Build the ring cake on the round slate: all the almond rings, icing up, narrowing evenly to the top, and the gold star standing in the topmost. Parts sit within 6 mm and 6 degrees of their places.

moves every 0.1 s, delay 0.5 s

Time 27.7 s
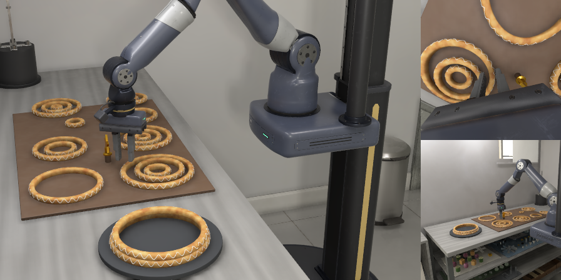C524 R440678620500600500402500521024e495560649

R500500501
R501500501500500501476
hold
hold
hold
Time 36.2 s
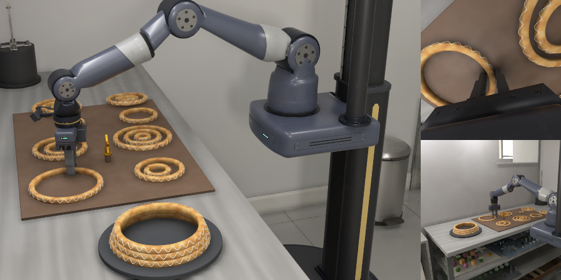C524 R406684616500600500496500600018e477589647

R501489500
R503478498
R516472485
R531472471
R540478460
R544485455
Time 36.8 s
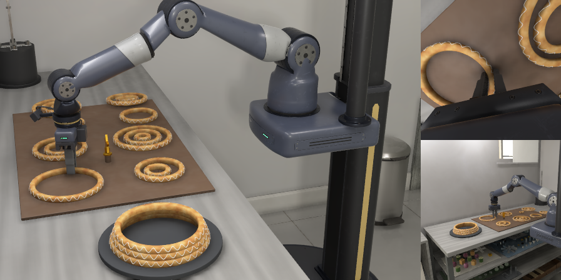C524 R406683617500600500496500600015e477589647

R547489454
R547489455
R545489455
R545489455
R547490454
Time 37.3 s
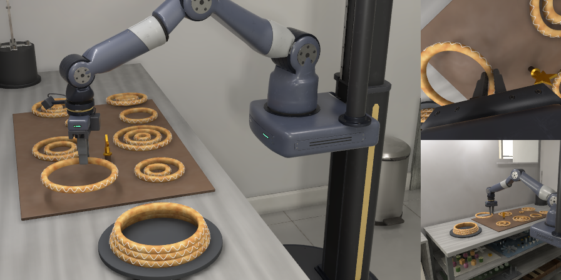C524 R419671602500600500496500600015e485577642

R545490456
R546491455
R544494457
R535504466
R523512479
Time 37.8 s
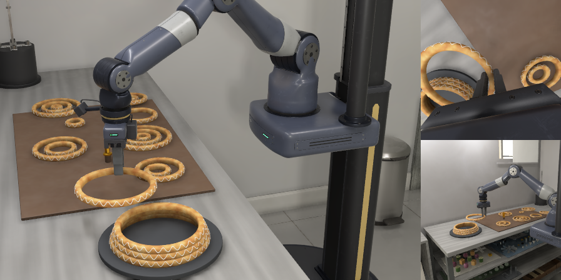C524 R447665574500600501496499600015e502569628

R511512490
R504508497
R500503501499499500500
hold
hold
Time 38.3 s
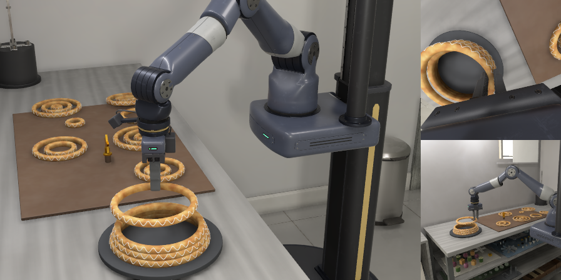C524 R466665555500600501496499600015e511571618

hold
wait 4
R500505501
R501510501
R501510501
R501506501499500500510
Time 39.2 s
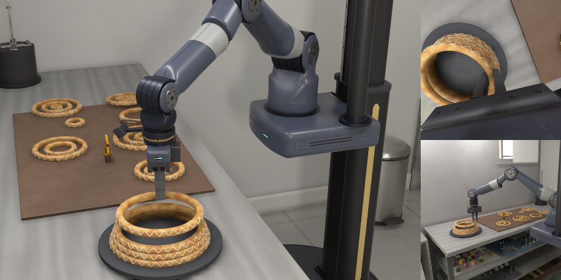C524 R468668553500600500495500600015e512573616

R500502501499500500508
R500500501
hold
hold
hold
hold
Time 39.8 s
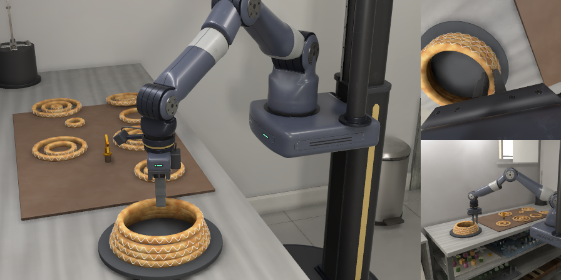C524 R468672553500600500495500600019e511575615

hold
hold
R501489501
R501480505500501500500
R498476521
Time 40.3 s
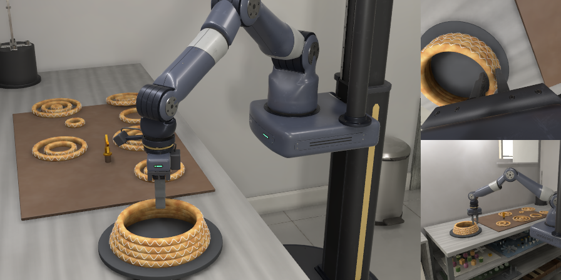C524 R468673553500600500495500600023e511575615

R495479539500502500500
R494486552500502500500
R493496560500503500500
R492501564501503500500
R492502564501503500500
R493502564500504500500
R493502563500504500500
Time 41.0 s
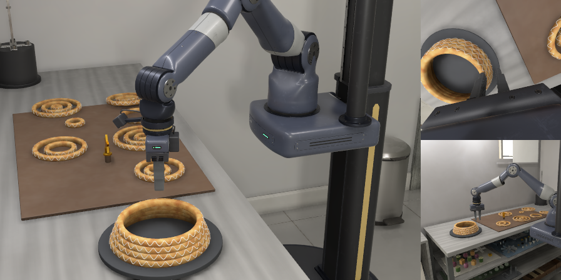C524 R467664561500600500497500600023e512566622

R492502564501504500500
R492502562501504500500
R492502563500504500500
R492502564500504500500
R492502563501504500500
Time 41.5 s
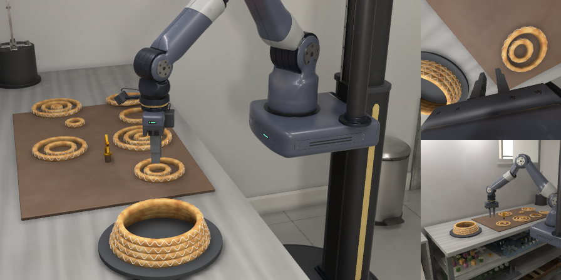C524 R463664595500600500503500600023e511552640

R492502562501504500500
R492503562501504500500
R492502564501504500500
R492502562501503500500
R492503561501503500500
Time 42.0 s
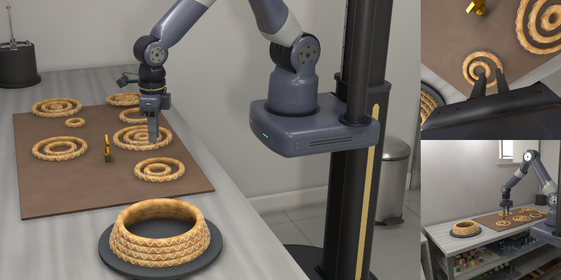C524 R458665629500600499510501599023e510545657

R492505562501503500500
R492508557501502501500
R494514544
R496519528500501500500
R498515512
